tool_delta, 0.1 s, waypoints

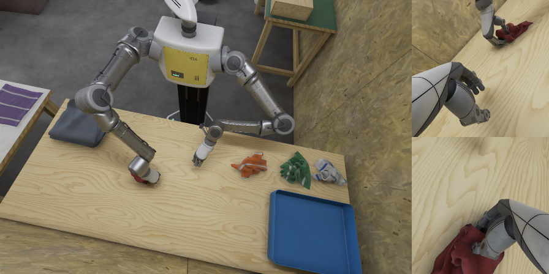R -245 1126 269, -45 88 16, 82 48 -31, 22, tips 15 29 134, 24 67 135, 6 67 135, -11 61 132. L 44 1071 364, 0 100 0, 55 0 83, 43, tips 14 -21 134, 25 -80 135, 6 -81 135, -11 -81 131. Base. Camera 1150, 7 90 42, 100 -8 0

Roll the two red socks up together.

R500501503494501500481t501507500i500494500m501495500r500491499 L501500500500500500500t500500500m500500500 B500500500
